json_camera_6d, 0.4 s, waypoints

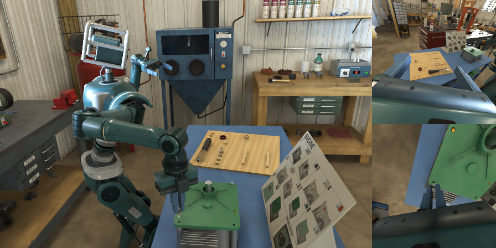R -21 237 788, 5 93 37, 88 -21 42, 9. L -127 -299 1553, 79 41 -46, -61 42 -67, 110. Base. Camera 682, -4 -93 -37
{"right": {"position": [-0.021, 0.237, 0.788], "rotation": [-0.467, -0.307, 0.830, 0.883, -0.212, 0.418], "gripper": 0.009}, "left": {"position": [-0.127, -0.299, 1.553], "rotation": [0.085, -0.811, -0.579, -0.610, 0.417, -0.674], "gripper": 0.110}, "base": [0.000, 0.000, 0.000]}

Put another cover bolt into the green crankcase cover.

{"right": {"position": [-0.022, 0.248, 0.788], "rotation": [-0.466, -0.302, 0.832, 0.884, -0.208, 0.419], "gripper": 0.000}, "left": {"position": [-0.126, -0.299, 1.554], "rotation": [0.085, -0.811, -0.579, -0.610, 0.417, -0.674], "gripper": 0.110}, "base": [0.000, 0.000, 0.000]}
